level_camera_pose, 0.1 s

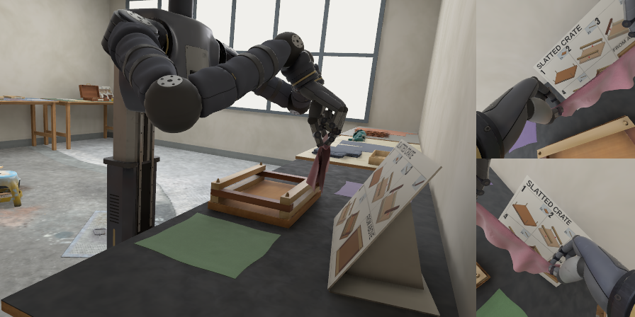R 203 98 784, -1 100 0, 99 1 -16, 0, tips 16 39 123, 19 53 124, 6 45 63, -10 43 56, -22 42 51. L 265 98 996, -1 100 1, -92 -1 39, 0, tips 18 -39 123, 18 -55 124, 7 -45 63, -10 -43 56, -22 -41 51. Base. Camera 1160, 1 19 98, 100 -8 0
R551525446499600500599501484000t500500500i500500500m500500500r500500500l500500500 L566524499499600501408499539000t500500500i500500500m500500500r500500500l500500500 B500500500

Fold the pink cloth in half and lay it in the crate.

Rt501514495i500486494m500499501 L566525499499600501408499539000t499486494i502515494m500500501r499500501l501501501 B500500446
